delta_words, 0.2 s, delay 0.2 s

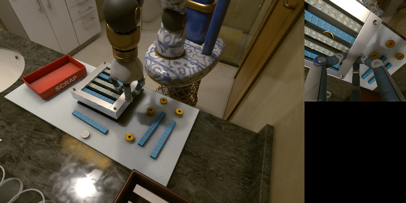R -56 403 357, 0 100 0, 88 0 -48, 14, tips 0 -31 146, 7 5 144, -3 5 145. Camera 481, 3 77 64, 100 -4 0

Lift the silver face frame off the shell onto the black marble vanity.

R up 8 tipaway 5 tipleft 1 open 24t500538477i463478458m537476454
